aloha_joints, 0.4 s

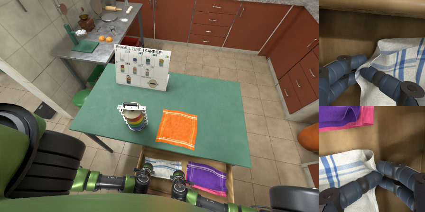R joints -84 -33 106 -42 -74 -83, 166 -77 727, 0 0 -100, -100 0 0, 0, tips 0 4 138, 12 13 144, -12 15 144. L joints -82 -36 107 -43 -71 -84, 169 99 727, 0 0 -100, 100 0 0, 0, tips 0 -6 139, 12 -15 145, -12 -17 144. Torso joints 679. Base. Camera 98 14 1670, 52 11 -85, 21 -98 0
[-1.433, -0.628, 1.875, -0.744, -1.236, -1.458, 0.00, 0.000, -0.006, 0.139, 0.012, -0.015, 0.145, -0.012, -0.017, 0.144, -1.465, -0.574, 1.851, -0.731, -1.283, -1.457, 0.00, 0.000, 0.004, 0.138, 0.012, 0.013, 0.144, -0.012, 0.015, 0.144, 0.679, 0.000, 0.000, 0.000]

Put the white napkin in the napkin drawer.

[-1.448, -0.628, 1.874, -0.741, -1.244, -1.448, 0.00, 0.000, -0.025, 0.125, 0.012, 0.008, 0.135, -0.012, 0.003, 0.136, -1.471, -0.574, 1.850, -0.728, -1.287, -1.451, 0.00, 0.000, 0.021, 0.126, 0.012, -0.006, 0.135, -0.012, -0.007, 0.134, 0.679, 0.000, 0.000, 0.000]
